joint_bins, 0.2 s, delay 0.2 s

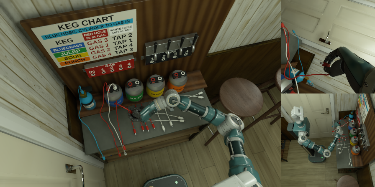R joints 59 25 -60 95 -69 52 54, 520 161 1123, 49 78 -40, -85 53 -3, 10, tips 14 33 125, 25 57 126, 7 59 125, -10 43 56, -22 41 51. Torso joints 790. Base. Camera 188 190 2057, 41 -9 -91, -22 -97 0

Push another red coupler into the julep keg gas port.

144 128 130 127 129 134 140 0 128 128 128 128 128 128 128 128 128 128 128 128 128 128 128 128 128 128 128
